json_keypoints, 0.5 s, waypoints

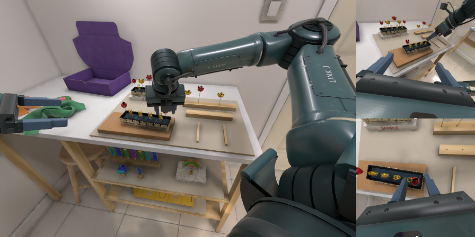R 471 -257 902, 44 -21 -87, -46 -89 -2, 44. L 538 28 972, 7 -92 -38, -100 -7 0, 110. Base. Head -35 37. Camera 100 -50 1184, 65 -46 -60, -58 -82 0
{"right": {"points": [418.4, -232.2, 1006.7, 485.9, -228.7, 902.4, 456.0, -285.8, 901.1]}, "left": {"points": [530.4, 138.5, 1018.5, 473.5, 23.4, 972.1, 603.2, 32.5, 972.7]}, "base": [0.0, 0.0, 0.000], "head": [-0.616, 0.644]}

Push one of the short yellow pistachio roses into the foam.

{"right": {"points": [435.6, -277.2, 1042.7, 502.0, -263.2, 938.6, 481.7, -324.3, 937.4]}, "base": [0.0, 0.2, 0.000]}
